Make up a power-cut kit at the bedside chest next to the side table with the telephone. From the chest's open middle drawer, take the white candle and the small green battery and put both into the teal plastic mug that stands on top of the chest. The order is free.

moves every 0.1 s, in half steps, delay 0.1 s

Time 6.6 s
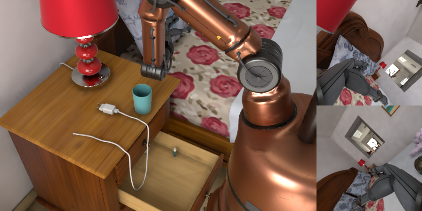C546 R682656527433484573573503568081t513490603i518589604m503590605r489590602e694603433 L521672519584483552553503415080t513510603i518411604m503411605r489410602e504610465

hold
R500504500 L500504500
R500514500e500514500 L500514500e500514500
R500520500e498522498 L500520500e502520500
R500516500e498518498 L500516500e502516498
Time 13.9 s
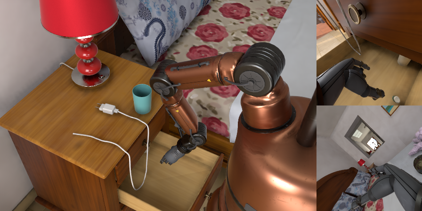C546 R682659527433484573573503568081t513490603i518589604m503590605r489590602e694607433 L509815485489586550572473564043t513499605i513423605m505463562r492466555e506700478

L493502505507498506500t500495500i500507500m500500499r500500499e501510488
L488506508514498509500t500499500i500503500m501500500r499500500
L481510510520496513500i500498500m500500501r500500501
L477514511525494516500m500500501r500500501
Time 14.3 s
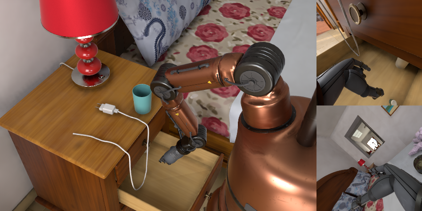C546 R682659527433484573573503568081t513490603i518589604m503590605r489590602e694607433 L506816487484582556573472562039t513496605i513427605m506463562r491466555e506702476

L472514514529494519500
L470514516529494519500
L468514516529494519500
L466516517527494518500
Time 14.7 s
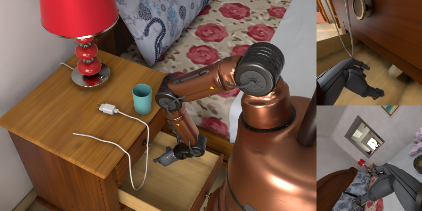C546 R682659527433484573573503568081t513490603i518589604m503590605r489590602e694607433 L500818491472566570574469560042t513498605i513424605m505463563r492466556e510710471

L463516519523494515500
L466514517520496513500
L471510512516496510500
L482506508511498506500
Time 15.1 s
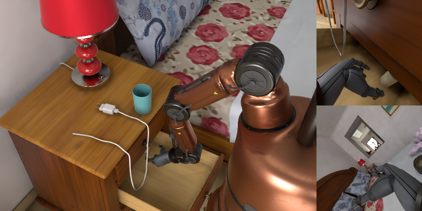C546 R682659527433484573573503568081t513490603i518589604m503590605r489590602e694607433 L492821495463549578575467557042t513498605i513423605m505463563r492466556e516718467

L491504504505498503500
L496502501
L498500502
L498500502
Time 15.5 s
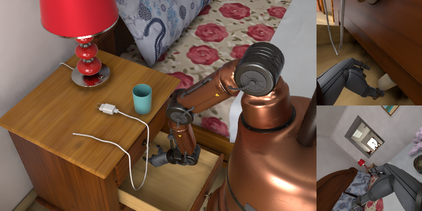C546 R682659527433484573573503568081t513490603i518589604m503590605r489590602e694607433 L490822496461546580575466557042t513498605i513423605m505463563r492466556e519720466

L498500500502500500500
hold
hold
hold
L496502507i500503500
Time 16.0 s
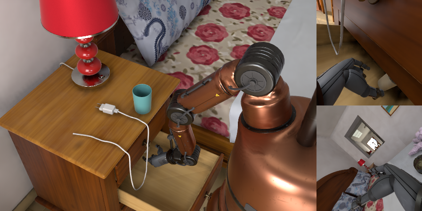C546 R682659527433484573573503568081t513490603i518589604m503590605r489590602e694607433 L490822496461545580575466556042t513498605i513423605m505463563r492466556e519721466

L493504515t500494500i500508500m500500498r500500498
L488508526t500499500i500502500m500500499r500500499
L485510533t500493500i500507500m500500499r500500499
L484510535t500500499i500498500m500500501r500500501
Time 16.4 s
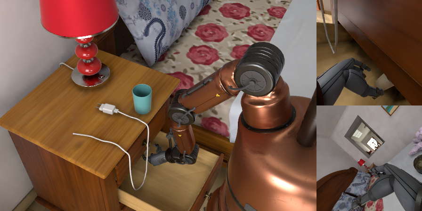C546 R682659527433484573573503568081t513490603i518589604m503590605r489590602e694607433 L488823499460545580575466556036t513495605i513429605m505463561r492466555e521722466

L485510530
L488506528t500502500
L489504522
L490502516
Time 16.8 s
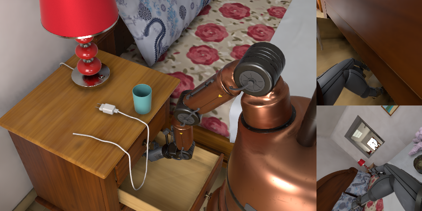C546 R682659527433484573573503568081t513490603i518589604m503590605r489590602e694607433 L485825506460545580575466556036t513494604i513427605m505463562r492466556e526724468

L495502511
hold
hold
hold
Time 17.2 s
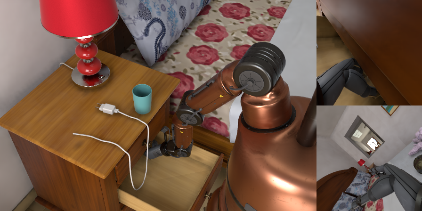C546 R682659527433484573573503568081t513490603i518589604m503590605r489590602e694607433 L484825509461545580575466556037t513495605i513427605m505463562r492466556e528725469

L498498500t500496500i500505500
hold
Li500505500
Lt500497500i500505500
Lt500497500i500505500
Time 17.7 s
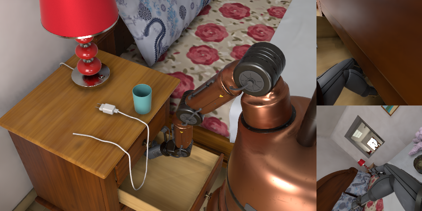C546 R682659527433484573573503568081t513490603i518589604m503590605r489590602e694607433 L484825509461545580575466556031t513492605i513431605m505463562r492466556e527725469

Lt500496500i500505500
Lt500496500i500505500
Lt500496500i499500500
Lt500498500i500503500
Lt501492499i501508499m500500498r500500498
Lt501487498i502514497m500500497
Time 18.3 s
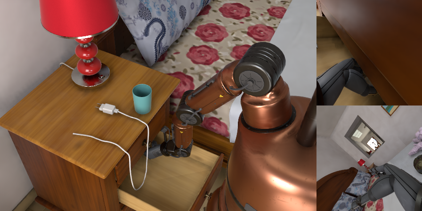C546 R682659527433484573573503568081t513490603i518589604m503590605r489590602e694607433 L484825509461545580575466556026t513488605i512436606m505463562r492466556e527725469

Lt501486498i502515497r500500497
Lt500485497i501516496m500500497
Lm500500497r500500498
Li501515497r500500498
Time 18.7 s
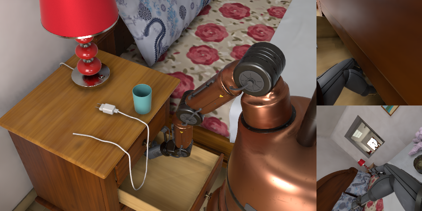C546 R682659527433484573573503568081t513490603i518589604m503590605r489590602e694607433 L484825509460545580575466556023t513487605i513438605m505463559r492466553e527725469

Lt502485498m500500497r500500498
hold
L503500497m500500498r500500498
L508498493m500500498r500500498
L518496485
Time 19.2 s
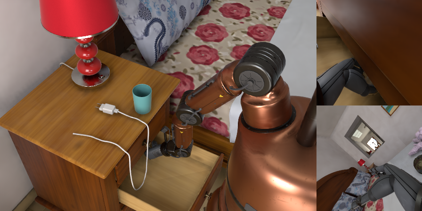C546 R682659527433484573573503568081t513490603i518589604m503590605r489590602e694607433 L484825508460545580575466556023t513487605i513438605m505463555r492466550e527725469

L529492478m500499498r500499498
L539492472
L546496469t500485497i502516496
L543500471
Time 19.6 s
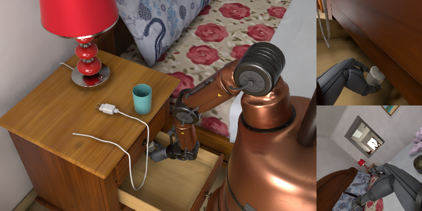C546 R682659527433484573573503568081t513490603i518589604m503590605r489590602e694607433 L491824503461545580575466556023t513486605i512439605m505462553r492465548e524723469

L534502477r500499499
L524504485
L514504491
L507504495
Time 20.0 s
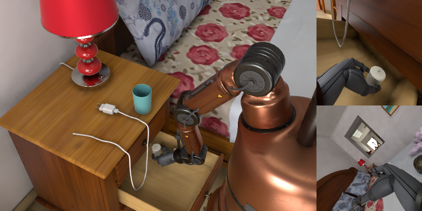C546 R682659527433484573573503568081t513490603i518589604m503590605r489590602e694607433 L497825499460545580575466556023t513486605i513439605m505462553r492464547e525724467

L505504497
hold
hold
hold
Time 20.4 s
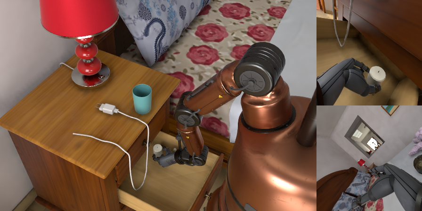C546 R682659527433484573573503568081t513490603i518589604m503590605r489590602e694607433 L498825498460544580576466556023t513486605i513439605m505462553r492464547e526724467

hold
L500500500500500500500
hold
hold
hold
L500500500
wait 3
Lt501489498i501510498
Lt500497500i500503500
Lt500501500i500499500
